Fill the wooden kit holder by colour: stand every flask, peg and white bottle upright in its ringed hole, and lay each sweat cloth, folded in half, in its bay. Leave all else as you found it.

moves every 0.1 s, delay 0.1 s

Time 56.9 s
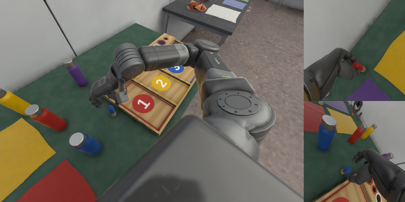C558 R460604311500600500400500493050t515515624i523579626m507579625r490540566l479539560e553571349 L313615253500600500556500417014t515469624i523437626m506445624r490457556l478458551e381583183 E457554

R501505500
R501511500i500494500m500495500
R501515500t500501500i500498500m500499500
R501518500t500505499i500496499m500497499r500500499l500500499
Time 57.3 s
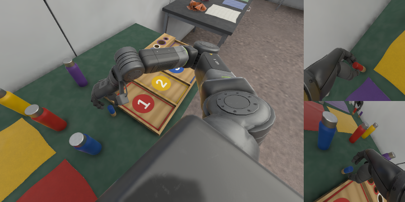C558 R460608311500600500400500493038t515521624i523573626m507574625r490540566l479539560e553572349 L313615253500600500556500417014t515469624i523437626m506445624r490457556l478458551e381583183 E457554

R501517500t500501500i500498500m500498500r500500501l501500500
R501512500t500504499i500497499m500497499r499500500
R501507501t501509498i500494499m500495499r500501498l500501498
R501503500t500499500i500501500m500499500r500501500l500500501
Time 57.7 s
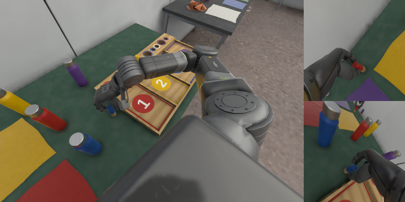C558 R460614311500600500400500493032t515524624i523570625m506572625r490540566l479539559e555575348 L313615253500600500556500417014t515469624i523437626m506445624r490457556l478458551e381583183 E457554

Ri500502501r500500501l500500501
hold
hold
Rt500502501i500497500m500498501
Rt500504500i500494499m500496500
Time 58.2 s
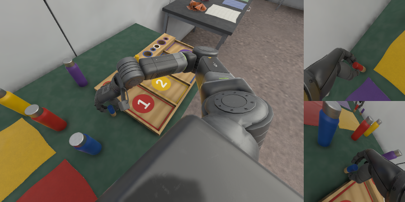C558 R460615311500600500400500493034t515523624i523571626m507571625r490540566l479539560e555576348 L313615253500600500556500417014t515469624i523437626m506445624r490457556l478458551e381583183 E457554

Rt500505500i500494500m500495500
Rt500505500i500495500m500494500
Rt500504500i500496500m500495500
Rt500504500i500494500m500495500
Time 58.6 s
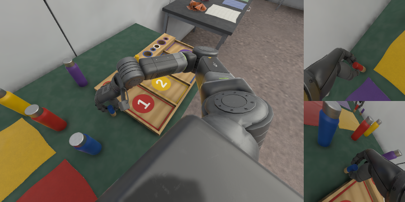C558 R460615311500600500400500493022t515528624i523565626m507565625r490540566l479539560e555576348 L313615253500600500556500417014t515469624i523437626m506445624r490457556l478458551e381583183 E457554

Rt500502500m500495500
Rt500501500i500499500m500499500
Rt501508498i500498499m500498499r500500499l500500499
Rt501515495i499495497m499495497r500500497l501500497
